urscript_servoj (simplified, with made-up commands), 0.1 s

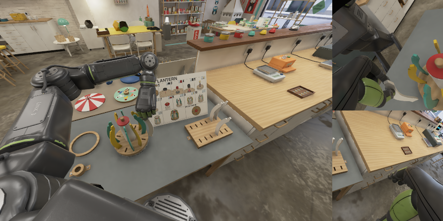R joints -4 102 44 128 93 -93 58, 351 -342 1196, 1 0 -100, 97 -25 1, 96, tips 15 -12 123, 21 106 124, 4 106 125, -13 107 122, -28 104 102. L joints 95 44 -90 95 128 -109 -112, 375 204 1035, 0 -1 -100, 98 18 -1, 0, tips 14 -37 124, 16 -53 125, 7 -45 63, -10 -42 56, -22 -41 51. Torso joints 436. Base. Head 17 46. Camera 99 22 1406, 67 21 -72, 30 -96 0
right: servoj([-0.0734, 1.7881, 0.7752, 2.2387, 1.6235, -1.6227, 1.0146])
right: rq_move(0)
right: set_thumb([0.015, -0.012, 0.123])
right: set_index([0.021, 0.106, 0.124])
right: set_middle([0.004, 0.106, 0.125])
right: set_ring([-0.013, 0.107, 0.122])
right: set_little([-0.028, 0.104, 0.102])
left: servoj([1.6607, 0.7727, -1.5795, 1.6615, 2.2414, -1.8942, -1.9554])
left: rq_move(255)
left: set_thumb([0.014, -0.037, 0.124])
left: set_index([0.016, -0.053, 0.125])
left: set_middle([0.007, -0.045, 0.063])
left: set_ring([-0.010, -0.042, 0.056])
left: set_little([-0.022, -0.041, 0.051])
set_torso([0.436])
set_base([0.000, 0.000, 0.0000])
set_head([0.2998, 0.7988])

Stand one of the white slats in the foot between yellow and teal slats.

right: servoj([-0.0751, 1.7826, 0.7722, 2.2452, 1.6174, -1.6214, 1.0174])
left: servoj([1.6449, 0.8368, -1.5922, 1.6723, 2.2465, -1.8889, -1.9787])
left: set_thumb([0.016, -0.049, 0.120])
left: set_index([0.018, -0.042, 0.121])
left: set_middle([0.007, -0.044, 0.064])
left: set_little([-0.021, -0.041, 0.051])
set_torso([0.438])
set_base([0.000, 0.000, 0.0003])
set_head([0.2976, 0.7994])
